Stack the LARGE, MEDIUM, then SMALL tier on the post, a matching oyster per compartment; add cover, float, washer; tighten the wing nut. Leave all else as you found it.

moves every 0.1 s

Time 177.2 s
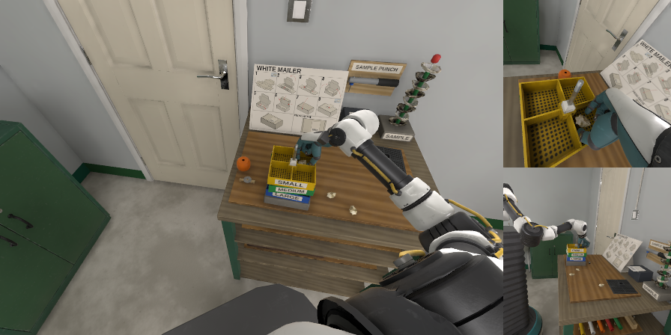C549 R543639379484598487445502584019t515524624i515572625m507543574r490540565l479539558e594601291 E476549

Rt500496501l500500501
Rm499500501
R499498499t500497501
hold
R499496499m500501500
R500488499
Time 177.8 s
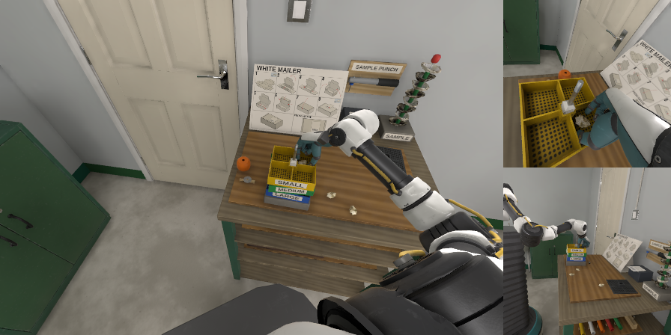C549 R543638378484598487445502584022t515521625i515572626m506543575r490540566l479539559e594601291 E476549

R500479500m500500499
R500474500t500501500
R500476501
R500484500
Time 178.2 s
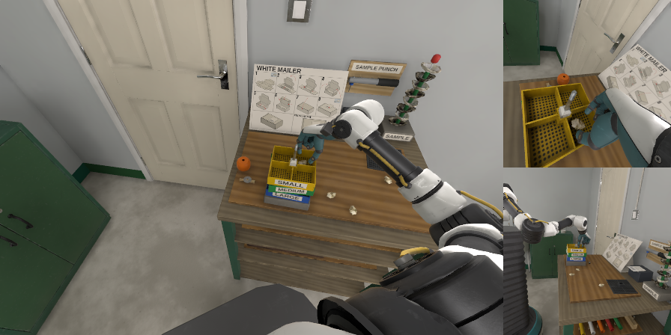C549 R543632379484598487445502584022t515520625i515572626m506543574r490540566l479539559e597595292 E476549

R500492500
hold
hold
hold
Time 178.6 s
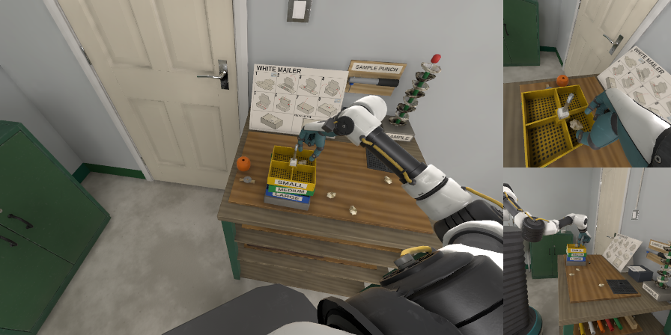C549 R543629379484598487445502584022t515521625i515572626m506543574r490540566l479539559e598594293 E476549

R509493504504503495500t500495500i500505500
R520488508508506490500t500489500i500512500
R528487509513511483500
R529490507515514478500
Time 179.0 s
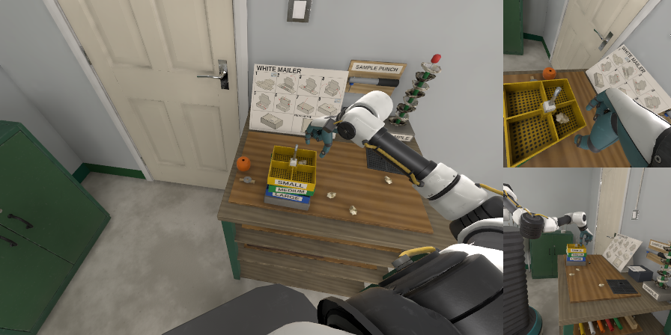C549 R550626382494600497452500588035t515513625i515582626m506543574r490540566l479539559e602589291 E476549

R528495503516515475500
R526502499515515475500
R524512493512513478500
R522521487509511482500
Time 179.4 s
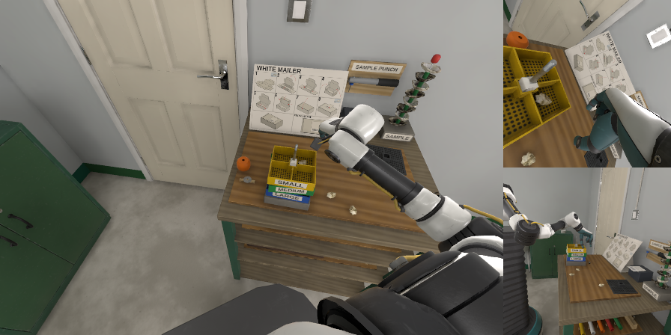C549 R563627382529595515470494595038t515510625i515584626m506543574r490540566l479539559e599597286 E476549

R519532480504507488500
R516541473500503494500
R511548468496501497500
R506550466494500498500
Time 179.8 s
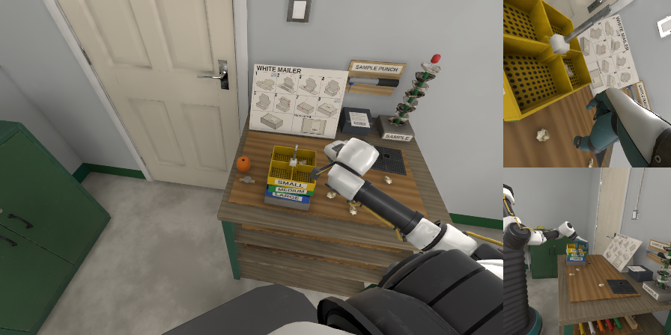C549 R569644372537592513474497597038t515510625i515584626m506543574r490540566l479539559e601602276 E476549

R502545469494500499500
R500536475496500499500
R499520485
hold
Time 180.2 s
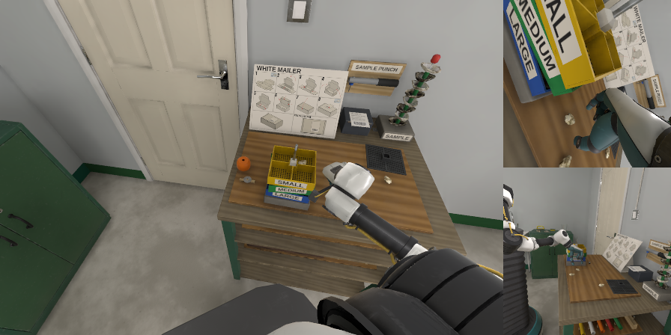C549 R570656364538592509474501597038t515510625i515584626m506543574r490540566l479539559e598608266 E476549

hold
R499499501
hold
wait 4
R498498501
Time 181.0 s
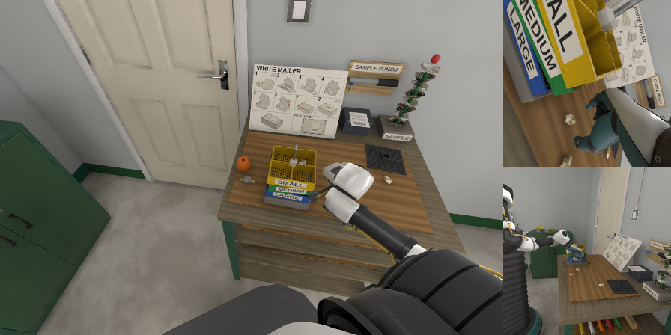C549 R570656364538592509474502597038t515510625i515584626m506543574r490540566l479539559e597608266 E476549

hold
hold
hold
R499506502t500507500i500496500
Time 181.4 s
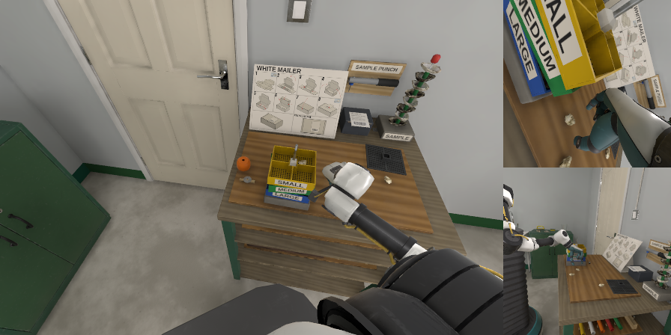C549 R570656364538592509474502597038t515510625i515584626m506543574r490540566l479539559e597609266 E476549

R499513504500499500500
R498520504i500496500
R499522503t500504500i500495500
R499520502t500503500i500495500
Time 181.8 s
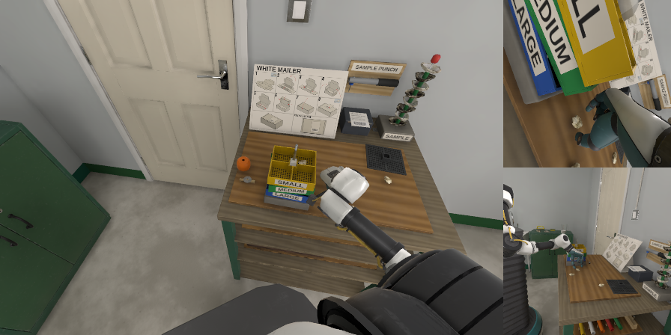C549 R570664365538592509473502596028t515518625i515578626m506543574r490540566l479539559e591614265 E476549

R499515500t500504500i500495500
R499508500t500504500i500494500
Rt500505500i500494500
Rt500505500i500494500
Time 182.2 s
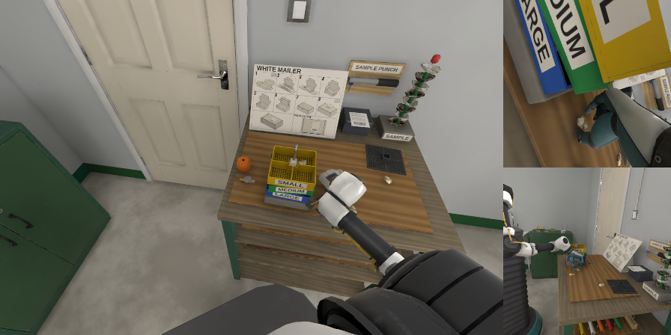C549 R570667366538592510473501596021t515522625i515574626m506543574r490540566l479539559e588617264 E476549

Rt500505500i500493500
Rt500505500i500493500
Rt500505499i500492499
Rt500505499i501491499
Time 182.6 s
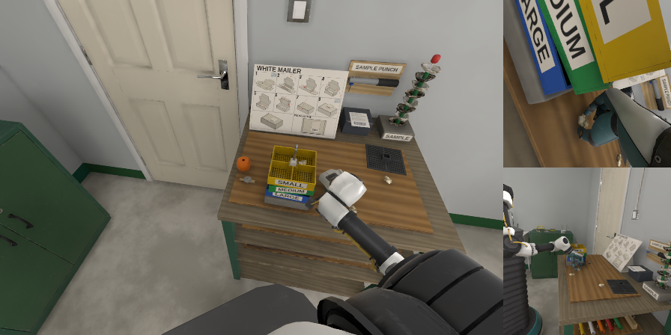C549 R570667366538592510473501596012t515528624i515568626m506543574r490540566l479539559e588617264 E476549

Rt500505500i501492500
Ri501493500
Rt500501499i501495498
Rt500505498i501492497m500500497r500501498l500500498
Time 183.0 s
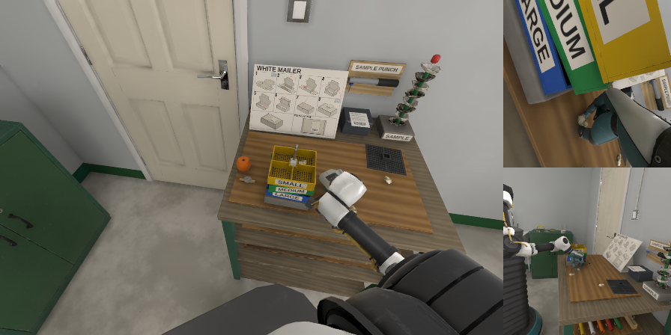C549 R570667366538592510473501596010t515529625i515564626m506543574r490540566l479539559e589617264 E476549

Rt501505498i501494498r500500497
Rt501509498i501492498l501500497
Rm500500497r500500497
Rm500500497r500500497l501501498
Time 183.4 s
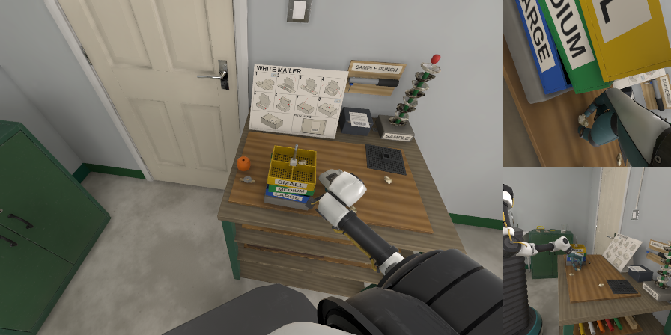C549 R570667366538592510473501596008t515530624i515564625m506543571r491540562l479539556e589617264 E476549

R501494499t501507499m500500497l500500498
R503484499m500500497r500501498l500500498
R511477499
R523478498501500500500
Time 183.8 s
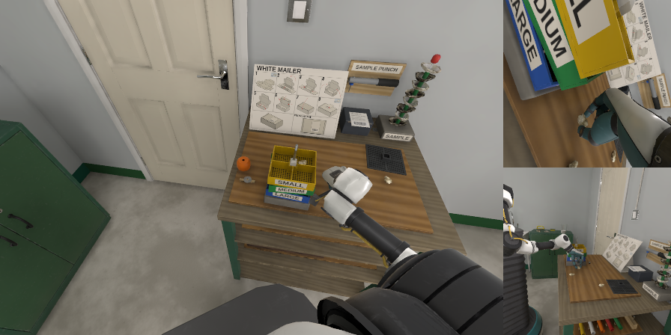C549 R572662365538592509473501596009t515530625i515564625m506543567r491541560l479540554e594612265 E476549

R526479502502500500500m500501498r499501498l500501499
R517475513503500501500
R502467528506500502500
R490460539508500502500
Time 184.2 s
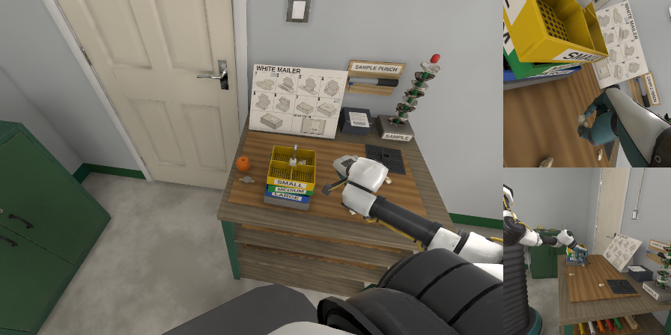C549 R578652372536592515473495596009t515530625i515564625m506544565r490542558l478541553e606595271 E476549

R482457544511500503500
R479456546513500503500
R479456546514499503500
R478456545514499503500
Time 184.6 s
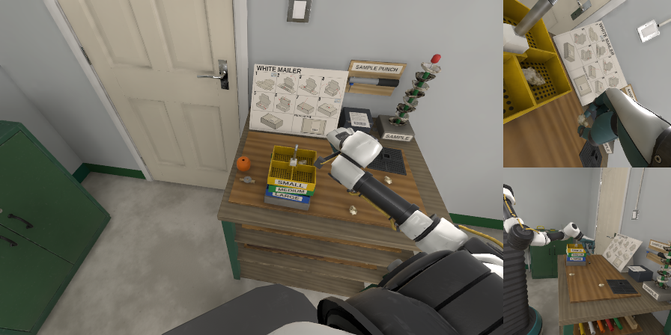C549 R571635390532590529473479594009t515530625i515564625m506544565r490542558l478541553e598603279 E476549

R477456544514497504500
R475456542513493504500
R472454537511489504500
R466452529508486503500
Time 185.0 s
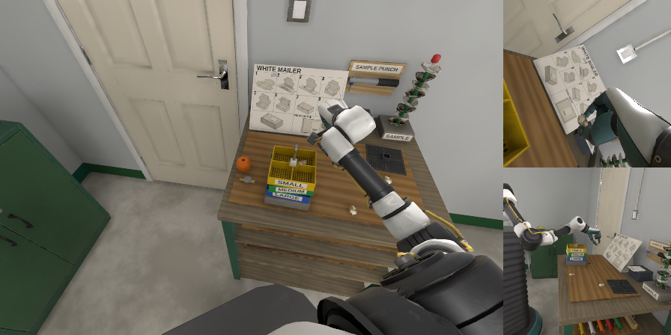C549 R561618405524586546466464587009t515530625i515564625m506544565r490542558l478541553e586609290 E476549

R460453514506485502500
R454457496503485501500
R452464477500488500500
R452471462497491498500
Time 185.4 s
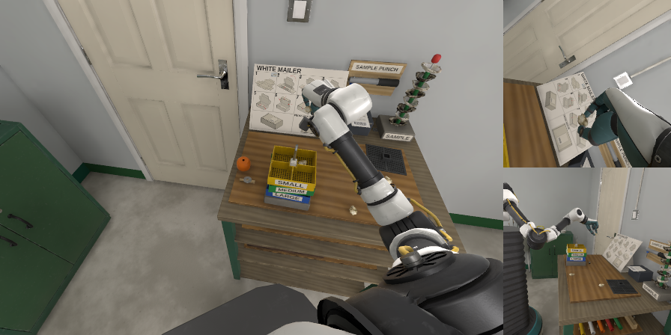C549 R544604403515585551452461578009t515530625i515564625m506544565r490542558l478541553e580609296 E476549

R456479453494495496500
R458485448492498495500
R460488448490500494500
R462490449489500493500
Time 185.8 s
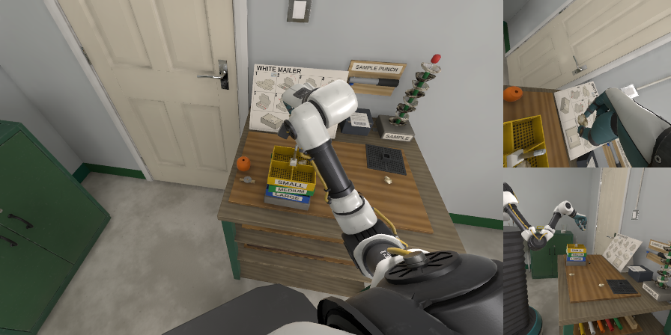C549 R529598384519588543447472580009t515530625i515564625m506544565r490542558l478541553e562618297 E476549

R463492451488500492500
R465500451487500492500
R470512455488500493500
R482530466489500493500
